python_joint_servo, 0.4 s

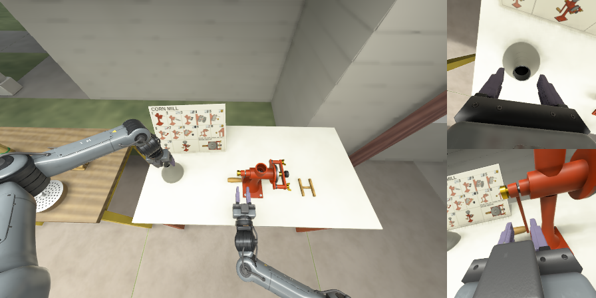R joints 14 23 -85 96 68 -16 21, 450 -27 129, 98 19 -10, 19 -98 -1, 36. L joints 77 58 -97 92 -69 -12 -38, 496 384 133, 9 4 -99, 33 -94 0, 70. Torso joints 552. Base. Camera 227 15 831, 52 12 -85, 22 -98 0
right.servo_j([0.250, 0.400, -1.488, 1.674, 1.190, -0.282, 0.366])
right.gripper.move(0.036)
left.servo_j([1.346, 1.012, -1.684, 1.601, -1.210, -0.210, -0.664])
left.gripper.move(0.070)
torso.move(0.552)
base.move(0.000, 0.000, 0.000)

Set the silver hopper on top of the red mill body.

left.servo_j([1.302, 0.988, -1.695, 1.544, -1.154, -0.216, -0.695])
